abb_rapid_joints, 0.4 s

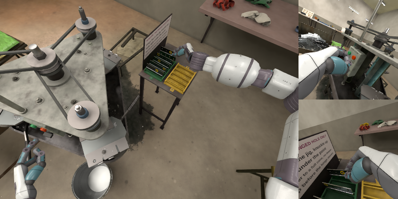R joints 85 99 -60 96 37 -47 135, 685 -873 816, 70 -6 -71, -5 -100 4, 0, tips 22 48 152, 28 65 154, 6 65 153. L joints 99 42 -66 102 45 -27 88, 873 -25 802, 13 -85 -51, -99 -5 -16, 0, tips 45 -96 117, 40 -136 149, 7 -50 80. Torso joints 210. Base. Camera 512 -158 1461, 18 -44 -88, -85 -52 8
T_ROB_R: MoveAbsJ [85.2,99.4,-59.9,95.7,36.9,-47.4,135.5], vmax, fine, tool0;
T_ROB_R: g_MoveTo 0.0;
T_ROB_R: Set_thumb [21.8,48.0,152.3];
T_ROB_R: Set_index [28.5,65.3,154.0];
T_ROB_R: Set_middle [5.8,64.7,153.3];
T_ROB_L: MoveAbsJ [99.3,41.9,-65.9,102.3,45.1,-27.5,87.9], vmax, fine, tool0;
T_ROB_L: g_MoveTo 0.0;
T_ROB_L: Set_thumb [44.7,-96.0,117.3];
T_ROB_L: Set_index [40.2,-136.2,149.3];
T_ROB_L: Set_middle [7.4,-49.8,79.7];
Set_torso [210.3];
Set_base [0.0,0.0,0.0];

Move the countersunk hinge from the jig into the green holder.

T_ROB_R: MoveAbsJ [84.8,99.4,-61.5,96.5,30.9,-46.7,140.4], vmax, fine, tool0;
T_ROB_R: Set_thumb [24.1,64.0,146.4];
T_ROB_R: Set_index [28.6,53.0,148.9];
T_ROB_R: Set_middle [5.8,61.7,152.3];
T_ROB_L: Set_thumb [44.8,-95.4,117.6];
T_ROB_L: Set_index [40.2,-136.0,149.4];
T_ROB_L: Set_middle [7.4,-49.8,79.6];
Set_base [0.1,0.0,0.0];
